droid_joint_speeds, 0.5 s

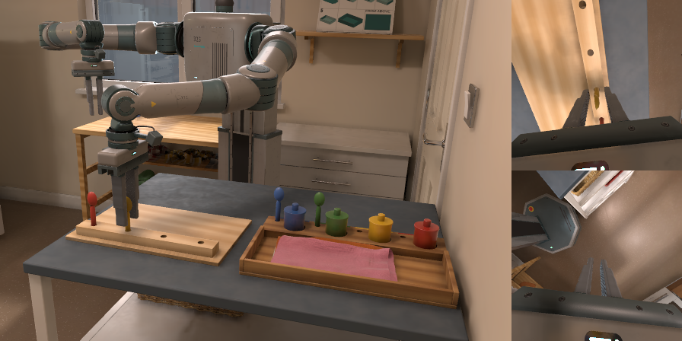R joints 88 59 -82 139 94 -95 19, 416 -265 188, 1 0 -100, 87 -49 0, 16. L joints 77 27 -78 57 77 -89 135, 773 273 67, 0 0 -100, 96 28 0, 36. Torso joints 766. Base. Camera 1456 1062 505, -80 -52 -30, -55 83 3

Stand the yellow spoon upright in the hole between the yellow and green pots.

[0.00, 0.00, 0.00, 0.00, 0.00, 0.00, 0.00, 0.87, 0.00, -0.01, 0.00, 0.00, 0.00, 0.00, 0.00, 0.78, 0.000, 0.000, 0.000, 0.000]
